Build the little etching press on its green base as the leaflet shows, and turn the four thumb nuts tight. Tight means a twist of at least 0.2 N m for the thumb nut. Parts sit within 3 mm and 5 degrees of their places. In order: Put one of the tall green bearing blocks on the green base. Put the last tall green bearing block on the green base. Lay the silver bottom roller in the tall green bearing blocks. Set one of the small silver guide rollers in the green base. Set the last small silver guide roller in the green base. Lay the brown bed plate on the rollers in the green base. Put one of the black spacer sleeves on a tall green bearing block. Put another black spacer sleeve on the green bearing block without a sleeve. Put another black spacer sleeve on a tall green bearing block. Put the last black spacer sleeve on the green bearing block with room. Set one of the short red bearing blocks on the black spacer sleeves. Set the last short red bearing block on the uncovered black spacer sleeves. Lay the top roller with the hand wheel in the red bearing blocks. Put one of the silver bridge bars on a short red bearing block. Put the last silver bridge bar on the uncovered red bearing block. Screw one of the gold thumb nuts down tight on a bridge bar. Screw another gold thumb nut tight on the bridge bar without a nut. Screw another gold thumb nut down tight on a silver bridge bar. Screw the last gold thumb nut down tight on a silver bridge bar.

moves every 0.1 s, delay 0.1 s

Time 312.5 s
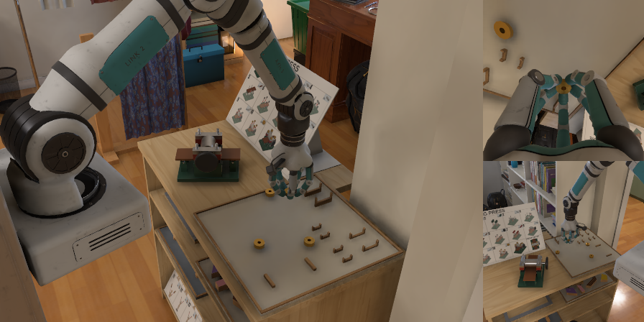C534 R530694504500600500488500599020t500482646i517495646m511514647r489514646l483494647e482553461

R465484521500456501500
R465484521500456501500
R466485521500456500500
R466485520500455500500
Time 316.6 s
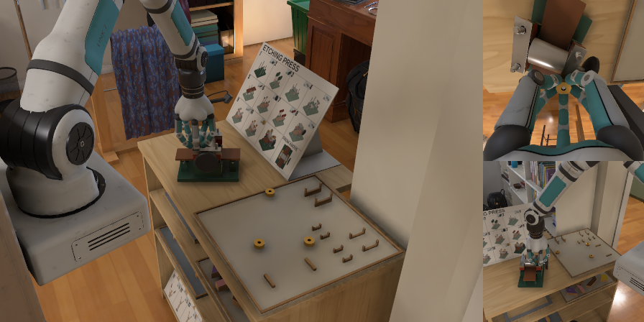C534 R468684543500600500448500415020t500482646i517494646m511515647r490515646l483494646e447545478

R500500499500526500500t500509496i486503493r510488492l515507492
R500500499501543500500t500508496i487503494m488489492l514506493
R500500499501551500500r509488493l513506493
R500500499500553500500i487503494m488490492
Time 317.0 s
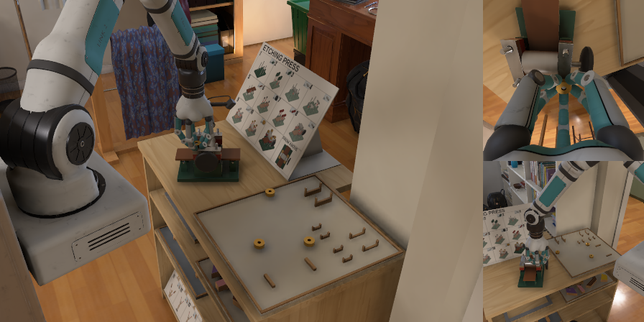C534 R469684543500600500412500453020t500482646i518494647m511515647r490515647l482495647e447545478

R500500499500553500500r508489493
R500500499500553500500i488503494
R500500499500554500500
R500500499500554500500
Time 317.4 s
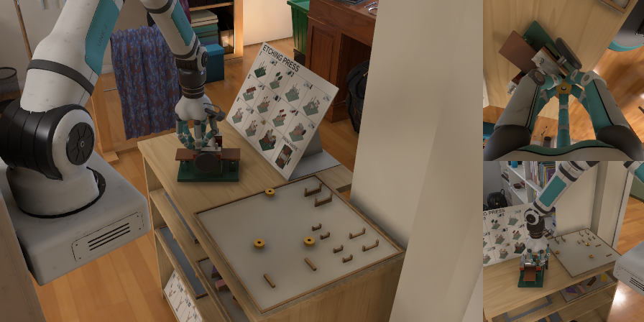C534 R469684543500600500404500528020t500482646i518494647m511515647r490515647l482495647e447545478

R500500499500553500500
R500500499500553500500
R500500499500554500500
R500500499500554500500t500507496m488491493l513505493
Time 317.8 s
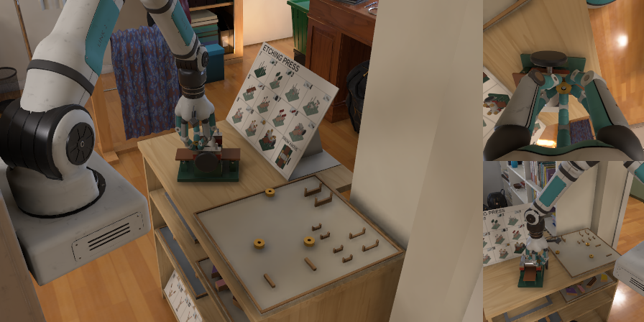C534 R469684543500600500452500588020t500482646i518494647m511515647r490515647l482495647e447545478

R500500499500553500500
R500500499500553500500
R500500499500553500500i488504494
R500500499500553500500
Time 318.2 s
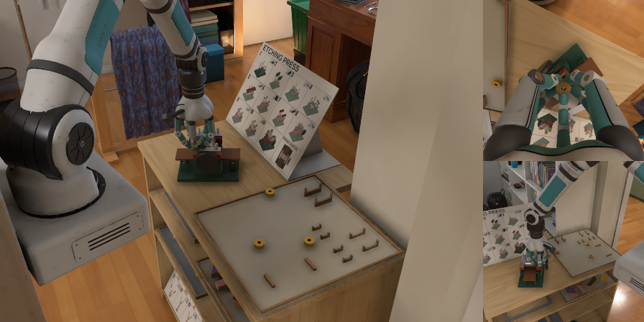C534 R469684543500600500527500596020t500482646i518494647m511515647r490514647l482494647e447545478

R500500499500554500500
R500500499500554500500
R500500499500553499500
R500500499500553499500
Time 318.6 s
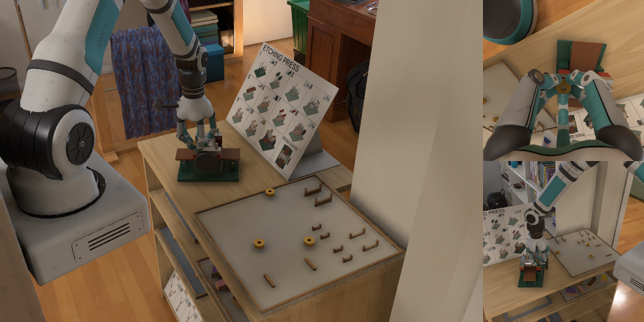C534 R468684543500600500587500550020t500482646i518494647m511515647r489514647l482494647e447545478

R500500499501553500500
R500500499501554500500
R500500499500554500500
R500500499500553500500
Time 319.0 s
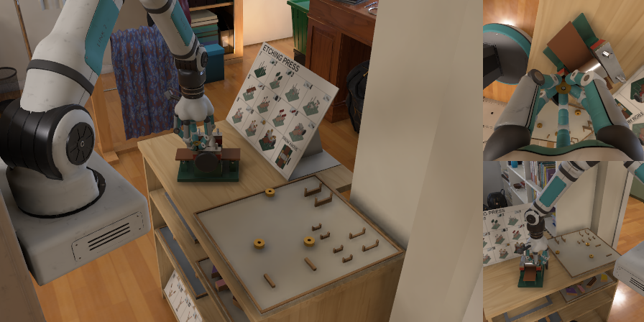C534 R468684543500600500599500484020t500482646i517494647m511515647r489514647l482494647e447545478

R500500499501553500500
R500500499501554500500
R500500499500554500500
R500500499500553500500
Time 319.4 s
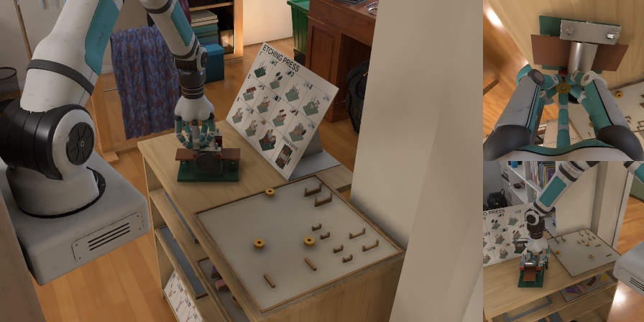C534 R468684543500600500559500419020t500482646i517495647m511515647r489514647l482494647e447545478

R500500499500553500500
R500500499500549500500
R500500499500530500500
hold
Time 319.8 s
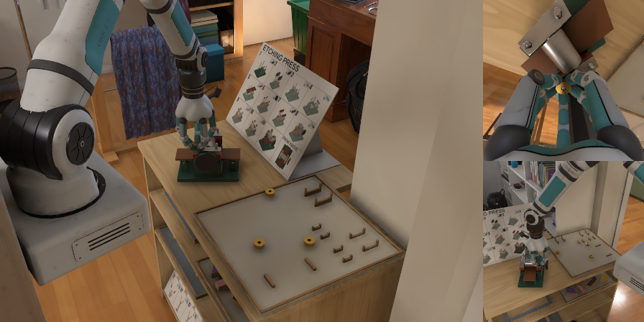C534 R468684543500600499492499400021t500482646i517495647m511515647r489515647l482494647e447546478

hold
R500499499
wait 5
Ri488502494m490490493l513507493
hold
hold
R500500499500499500500t500505498i492502497m493493496r506493496l509504496
R500500499500498500500t500501499i498500499m498498499r501498499l502501499
R500501499501496500500t500499500i501500500m500501500r500501500l500499500
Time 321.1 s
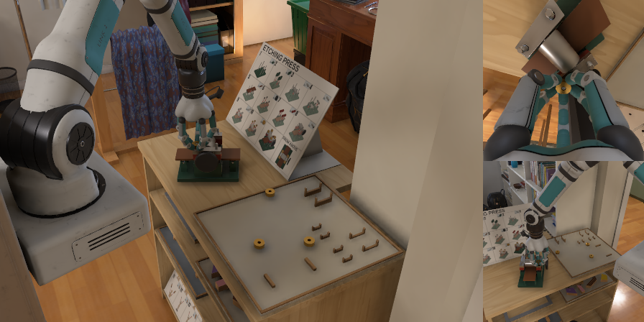C534 R468684543500600499490499400021t500482646i518495647m511516647r489515647l482494647e447546478

R500501498501491500500l499500500
R500500498500475500500t500499500i501499500m501500500r500501500
R500500499500458500500t500499500m501501500l499500500
R500499499500449500500t500496499i503498499m502503499r498503499l497499499
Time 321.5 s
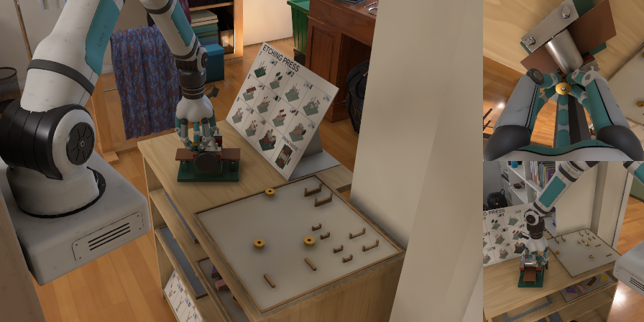C534 R469684543500600500516500401025t500480646i520495647m512517647r487516647l480494648e447546478

R500499498500447500500t500496500
R500499498500447500500t500497500i503499500
R500499499500448500500m502502500r499502500
R500498499501448500500m501501500l499500500
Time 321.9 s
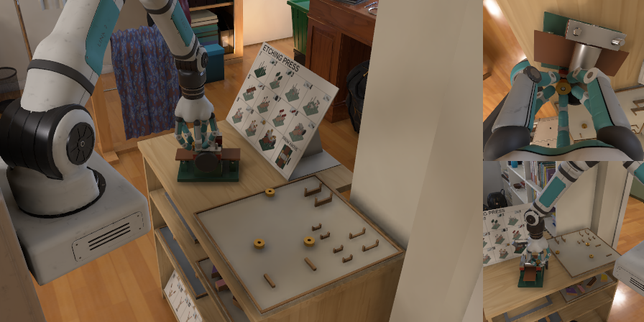C534 R469684543500600499586499449031t500476646i522493646m513520646r486519646l478493647e447546478

R500499499500447500500t500500501m501500500
R500499498500447500500
R500499499500447500500
R500498499500448500500
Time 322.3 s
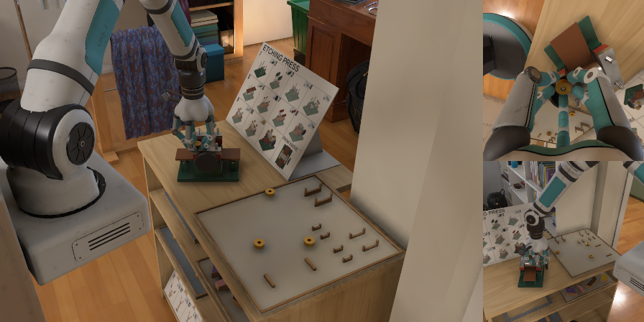C534 R469684543500600500597500524032t500476647i523493647m514520647r486520647l477493647e447545478

R500498499500448500500
R500499499500447500500
R500499498500447500500
R500499498500448500500
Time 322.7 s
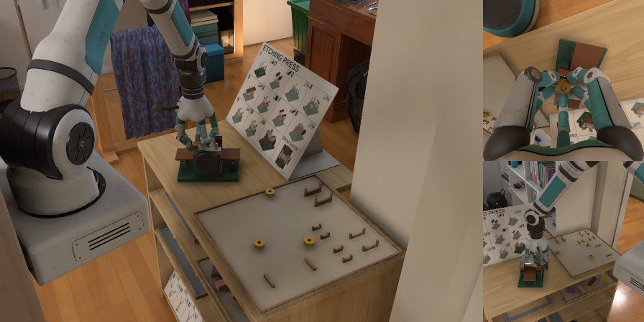C534 R469684543500600500552500585032t500476647i523493647m514520647r486520647l477493647e447545478

R500499499500448500500
R500499499500447500500
R499499499500447500500
R499498499500448500500
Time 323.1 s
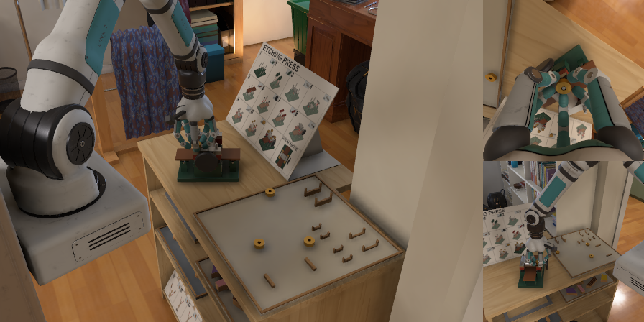C534 R469684543500600500478500597032t500476647i523493647m514520647r486520647l477493647e447545478

R500498499500448500500
R500499499500447500500
R500499498500447500500
R500499498500448500500
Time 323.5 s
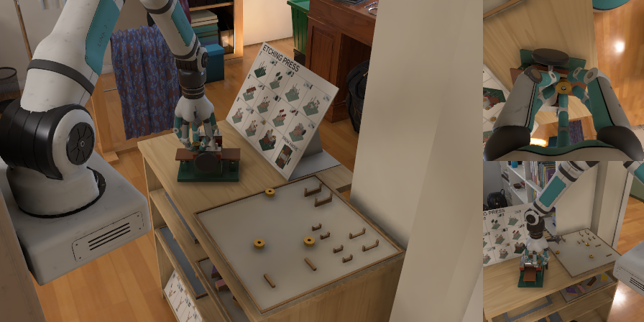C534 R468684543500600500416500554032t500476647i523493647m514520647r486520647l477493647e447545478

R500499499500448500500
R500499499500447500500
R500499499500447500500
R500499498501448500500
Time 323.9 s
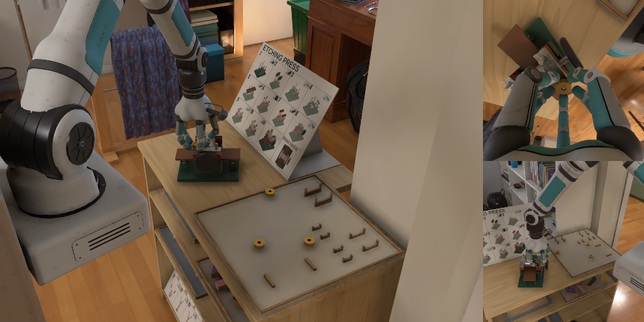C534 R469684543500600499401500489032t500476647i523493647m514520647r486520647l477493647e447546478

R500499498501448500500
R500498499500447500500
R500498499500452500500
R500499499500471500500
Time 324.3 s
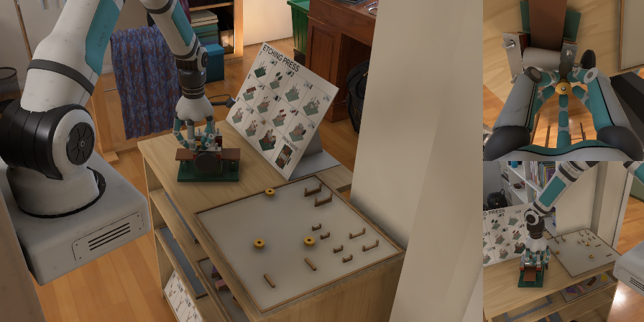C534 R469684543500600500442500418032t500476647i523493647m514520647r486520647l477493647e447545478

hold
hold
Rt500501500
R499499498501503500500t500504500i496501500m498497500r502497500l504501500
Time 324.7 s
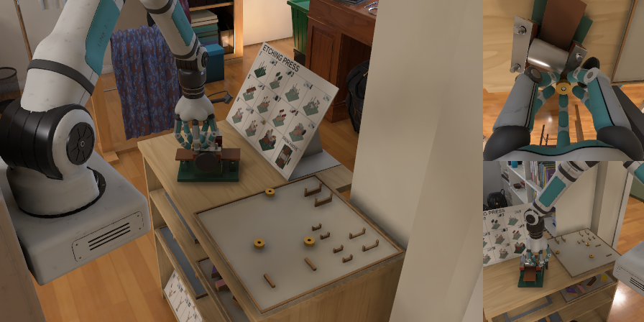C534 R469684543500600499450499414032t500476647i523493647m514520647r486520647l477493647e447546478

R499499498501509500500t500505500i495501500m497496500r503496500l505501500
R500499499500526500500t500505500m497496500r503496500l505502500
R500499499500543500500i495502500m497496500r503496500l505502500
R500499499500551500500t500500499i500501500m497496500r503496500l503501500
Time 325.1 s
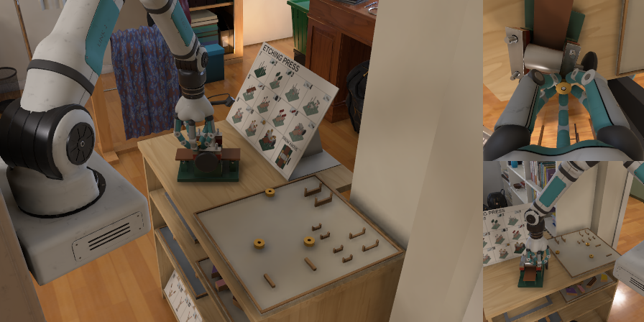C534 R469684543500600500422500437024t500481647i519493647m512516647r488516647l481494647e447545478

R500499499500552500500t500502499i497502499m498498499r501498499l503500499
R500499499500553500500t500506497i493503496m495495496r503495496l507501496
R500499499500553500500t500509496i488504493m492492493r506492494l512503493
R500499499500553500500t500510495i486504492m491490492r507490493l514503492
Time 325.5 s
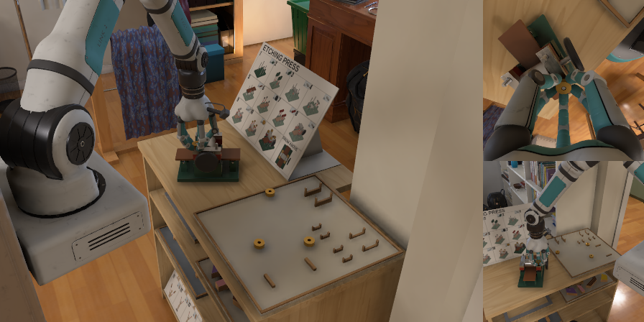C534 R469684543500600500400500500022t500482647i518494647m512515647r489515646l482495647e447545478

R500498499500553500500m491491493l513503493
R500498499500553500500t500509496
R500498499500553500500i487503494m491491494r506491495
R500498499500553500500
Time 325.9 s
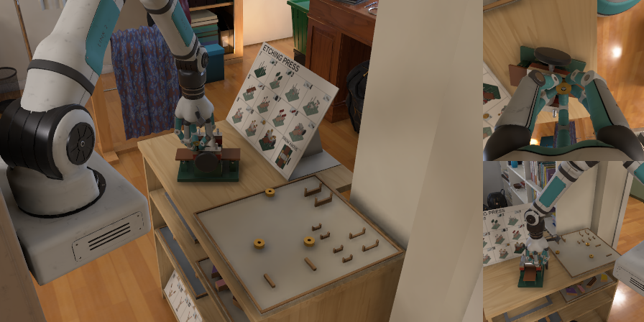C534 R469684543500600500436500577020t500482646i518494647m512515646r490515646l482495647e447546478

R500498499501552500500
R500498499501552500500
R500498499500553500500
R500498499500553500500
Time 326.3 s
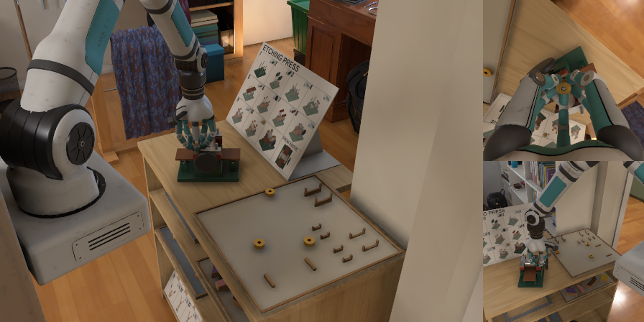C534 R469684543500600500508500600021t500482647i518494647m512515646r489515646l482495647e447545478

R500498499500553500500
R500498499501553500500i487502493m491492494
R500499499501553500500
R500498499500553500500
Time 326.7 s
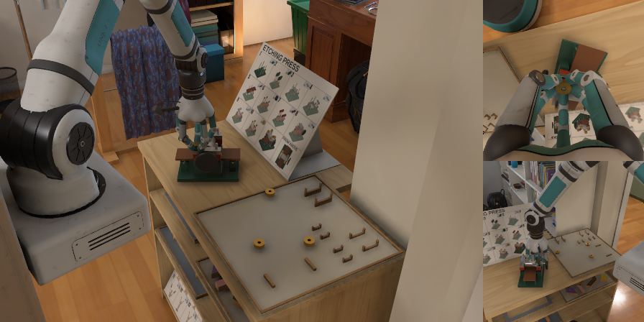C534 R468684543500600500576500565021t500482647i518494647m512515646r489515646l482495647e447545478

R500498499500553500500
R500499499500553500500
R500498499500553500500
R500498499500553500500
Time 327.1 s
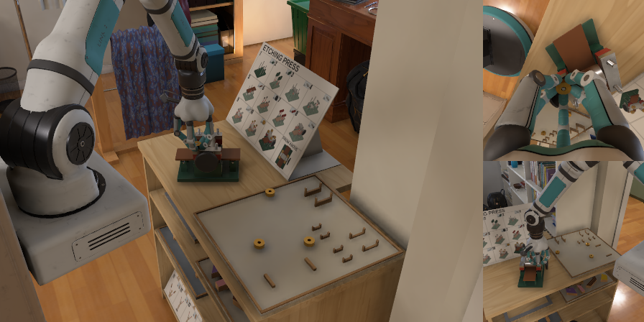C534 R468684543500600500600500493021t500482647i517494647m512515646r489515646l482495647e447546478

R500499499501553500500
R500498499501553499500
R500498499500552500500
R500499499500552500500
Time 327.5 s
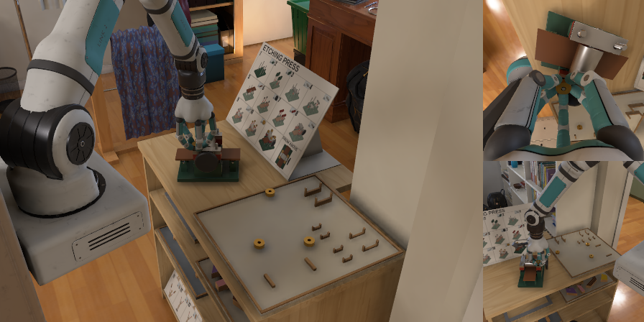C534 R468684543500600500573500432021t500482647i517494647m511515646r489515646l482495647e447545478

R500498499500553500500i487501493m490492493l514502493
R500498499500553500500
R500499499500548500500
R500498498500529500500
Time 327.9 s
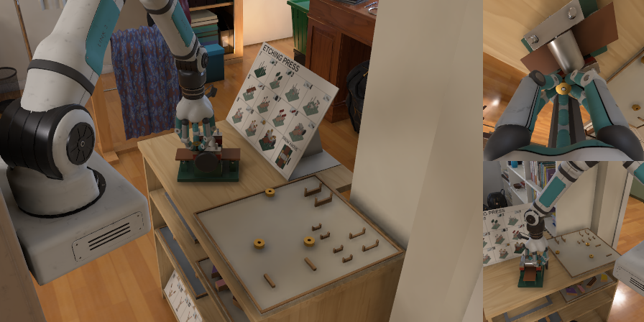C534 R469684543500600500497500400021t500483647i517494647m511515646r489515646l482495647e447546478

R500498498500510500500
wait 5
R500497498i487500493m491492494
hold
hold
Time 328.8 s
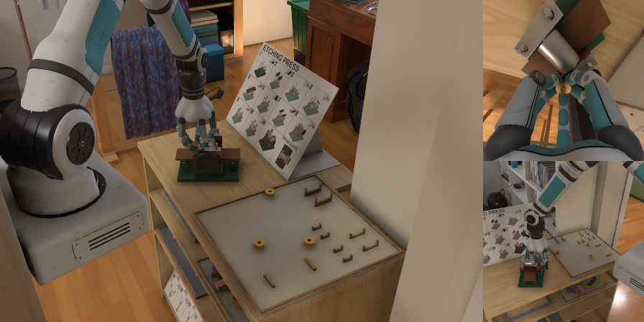C534 R469684543500600500488500401021t500482647i517494647m511515646r489515646l482494647e447546478

Rt500506497i491500496m494495496r505494496l510502495
R500498498500498500500t500502499i497500499m498498499r501498499l503501499
R500498498500496500500t500499500i501500500m500501500r500501500l499500500
R500498498500491500500m500501500r500501500
R500498498500474500500t500499500m501501500r500501500
R500498499500457500500i501499500m501501500r500501500l499500500
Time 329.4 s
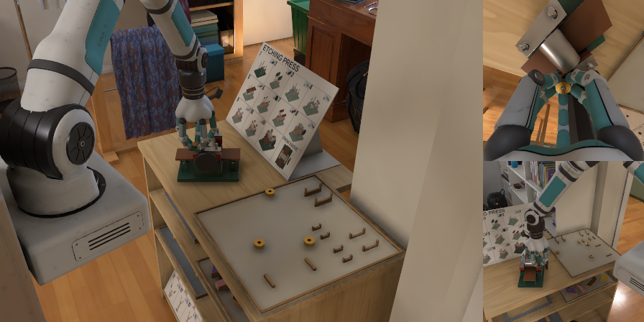C534 R469684543500600500500500400024t500480647i519494647m512516646r488516647l480494647e447545478

R500499499500449500500t500497499i503498499m502503499r498503499l497499499
R500499499500448500500t500497499m502503500r497504500l496499500
R500499498501448500500t500497499i503499500m501502500r498503500l497499500
R500499499501448500500r499501500
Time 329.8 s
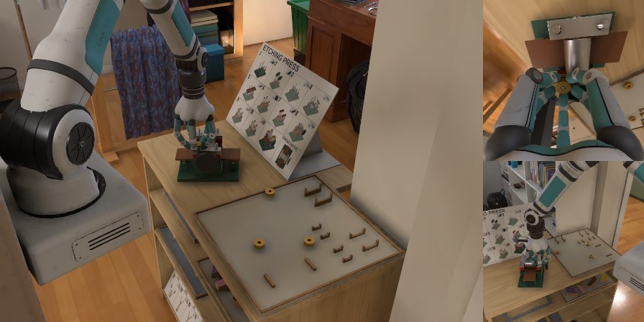C534 R469684543500600499567500426030t500477647i522492646m513518646r486519646l478493647e447545478

R500499499500447500500
R500499499500447500500
R500499499500448500500i500501500m501501501
R500499498500448500500
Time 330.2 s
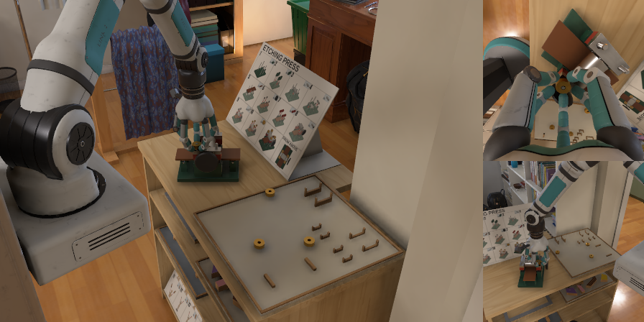C534 R469684543500600500600500494031t500476646i523492647m513519646r486519646l477493647e447545478

R500499498500447500500
R500499499500447500500
R500498499500448500500
R499499499500448500500
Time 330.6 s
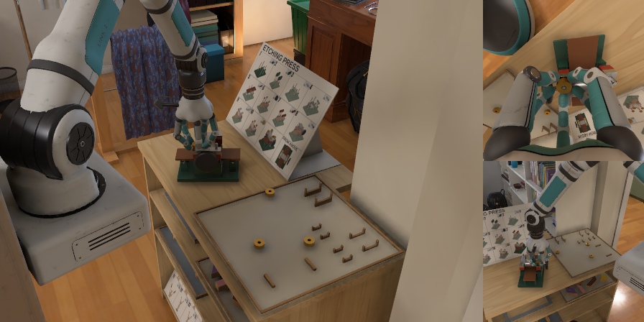C534 R469684543500600500581500558032t500476646i523493647m514519647r486519646l477493647e447545478

R500499499500447500500
R500499499500447500500
R500498499500448500500
R500499498500448500500
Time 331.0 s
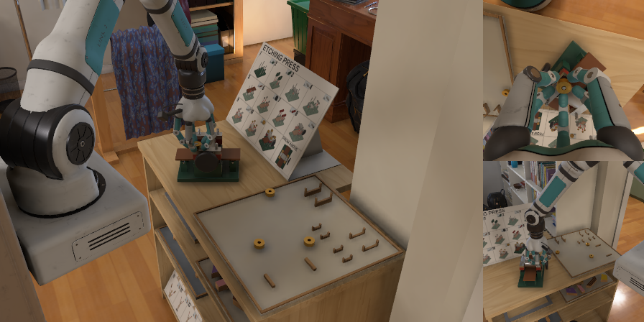C534 R469684543500600500507500600032t500476646i523493647m514519647r486519646l477493647e447545478

R500499498500447500500
R500499499500447500500
R500499499500448500500
R500499499500448500500
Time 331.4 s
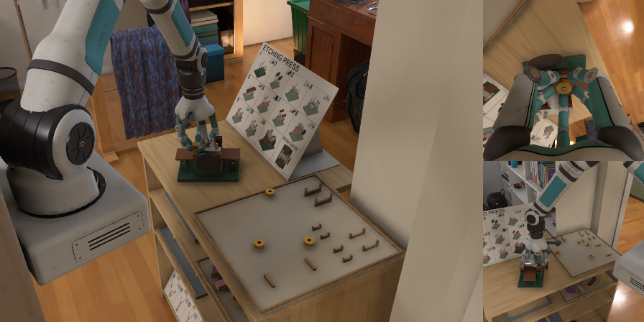C534 R469684543500600500443500582032t500476646i523493647m514519647r486519646l477493647e447545478

R500499498500447500500
R500498499500447500500
R499498499500448500500
R499499499500448500500
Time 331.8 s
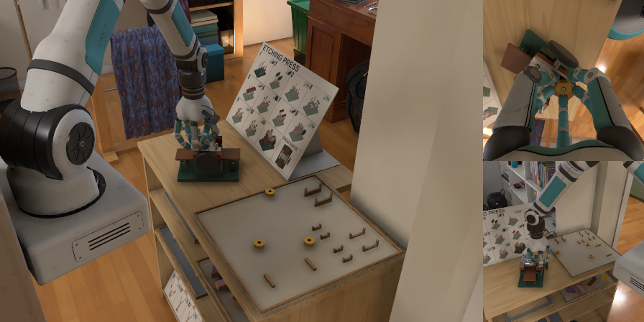C534 R469684543500600500402500519032t500476646i523493647m514519647r486519646l477493647e447545478

R500499498500447500500
R500499498501447500500
R500499499501448500500
R500499499500453500500
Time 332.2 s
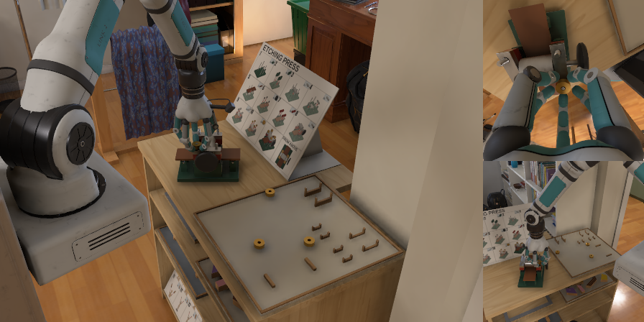C534 R469684543500600500417500444032t500476646i523493647m514519647r486519646l477493647e447545478

R500499499500471500500
hold
R500499498500499500500
hold
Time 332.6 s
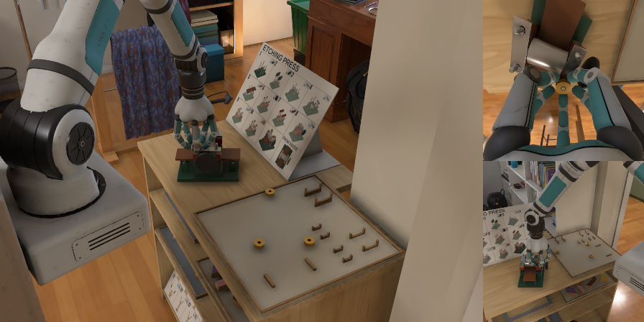C534 R469684543500600500449500414032t500476646i523493647m514519647r486519646l477493647e447545478

Rt500501501i498501500m498498500r501499501l503501500
R500498499500503500500t500504501i495501500m497495500r503497501l506502500
R500498499500510500500t500505500m496495500r503497500
R500499499500528500500t500506500i495501500m496495500r504495500l506502500
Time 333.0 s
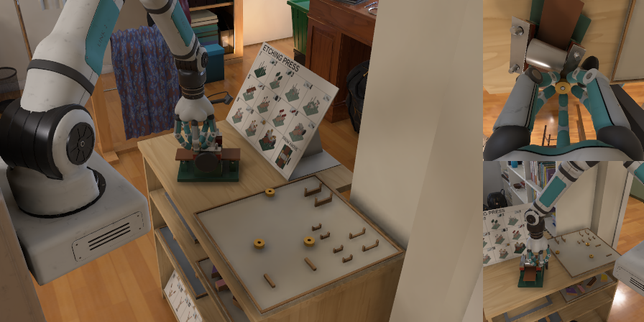C534 R469684543500600499446500416028t500478647i520493647m513517647r487518647l480494647e447545478

R500499499500544500500t500506499i495502499m496495499r504495499l502500499
R500499499501551500500t500502499i498501499m498498499r501498499l504500498
R500500499501553500500t500504497i493503496m495494496r504494496l509501496
R500500499500553500500t500507495i489504493m492490492r506490493l513503493
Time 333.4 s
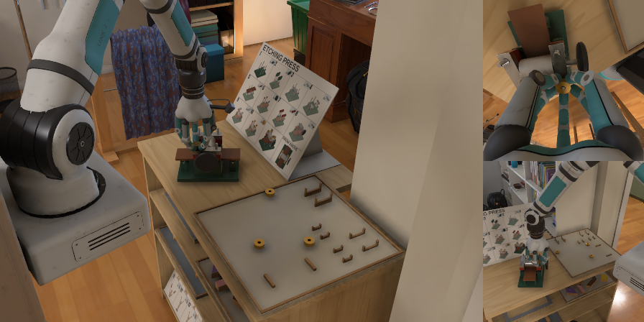C534 R468684543500600500404500473022t500481647i518493647m511515648r489516647l481495647e447545478

R500499499500553500500t500509496i487505493m491489492r508489493l515503493
R500499499500553500500t500508496i488505493r507489493
R501498499500553500500
R501498498500552500500
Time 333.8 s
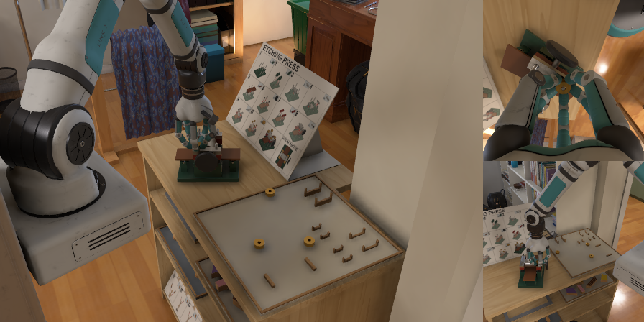C534 R468684543500600500413500549021t500482646i518494646m511514647r489515646l482496647e447545478

R500499498500552500500l514502493
R500499498500553500500
R501498498500553500500
R501498498500553500500
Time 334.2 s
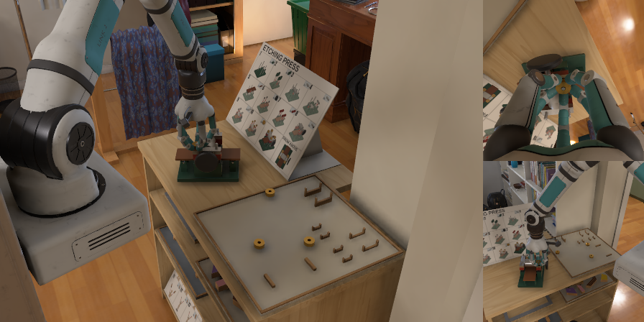C534 R468684543500600500463500593021t500482646i518494646m511514647r489515646l482496647e447545478

R501499498500553500500
R500499498500553500500
R500498498500553500500
R501498498500553500500
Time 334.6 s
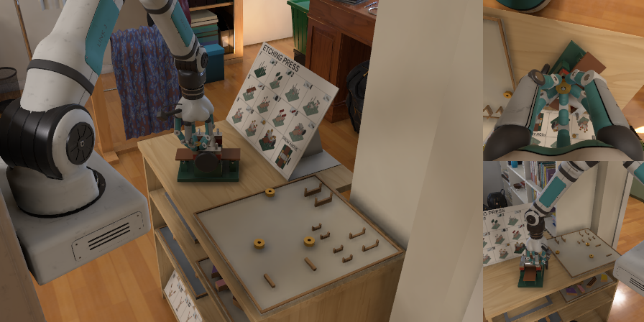C534 R468684543500600500548500588021t500482646i518494646m511514647r489515646l482496647e447545478

R501499498500553500500
R500499498500552500500
R500498498500552500500
R500499498500553500500
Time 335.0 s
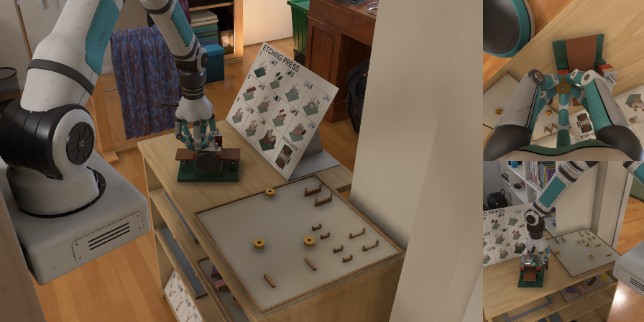C534 R469684543500600500592500539020t500482646i518494646m511514647r489515646l482495647e447546478

R500499498500553500500i488506494m490490493r507491494l514501493
R500498498500553500500
R500499498500553500500
R500499498500553499500
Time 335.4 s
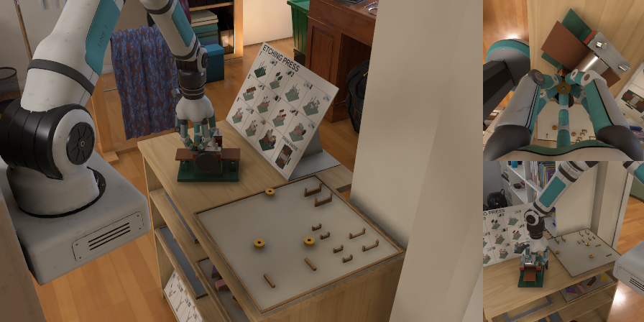C534 R469684543500600500593500463021t500482646i518494647m511514647r489515646l482495647e447546478

R500499498500553499500
R500499498500553500500
R500499498501553500500
R500499498500552500500
